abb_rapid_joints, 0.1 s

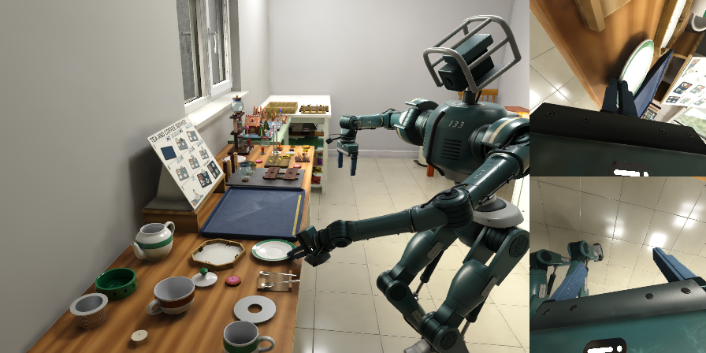R joints 116 113 -115 135 -98 96 -157, 240 -421 872, 0 0 -100, 0 -100 0, 110. L joints 69 20 -95 55 -61 22 -137, 657 27 762, 46 -65 -61, 35 -49 80, 5. Torso joints 331. Base. Camera 1041 1067 1411, -26 -91 -33, -96 28 -2
T_ROB_R: MoveAbsJ [115.6,113.4,-115.2,134.8,-98.0,95.9,-156.8], vmax, fine, tool0;
T_ROB_R: g_MoveTo 110.0;
T_ROB_L: MoveAbsJ [69.4,20.1,-95.5,55.1,-61.0,21.7,-136.6], vmax, fine, tool0;
T_ROB_L: g_MoveTo 5.0;
Set_torso [330.8];
Set_base [0.0,0.0,0.0];

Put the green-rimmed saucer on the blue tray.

T_ROB_L: MoveAbsJ [72.6,21.2,-98.4,58.0,-62.4,21.7,-131.8], vmax, fine, tool0;
T_ROB_L: g_MoveTo 0.0;
